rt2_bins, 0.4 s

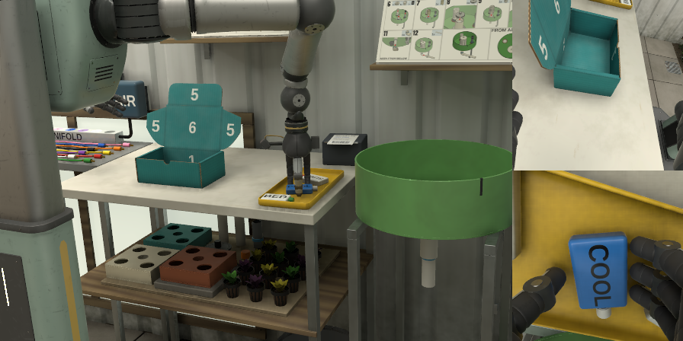R 484 -381 843, 0 0 -100, 92 38 0, 54, tips 0 -36 145, 23 35 147, 0 35 146, -23 35 146. L 515 257 1023, -5 -88 -47, -99 -2 15, 126, tips 0 77 144, 23 -74 147, 0 -75 146, -23 -74 147. Base. Camera -1055 -1047 1371, 86 44 -28, 44 -90 -6

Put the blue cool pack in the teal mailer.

0 128 128 128 128 128 128 199 128 134 128 128 123 128 128 122 128 128 121 128 128 128 128 128 128 128 0 128 128 128 128 128 128 128 128 128 128 128 128 128 128 128
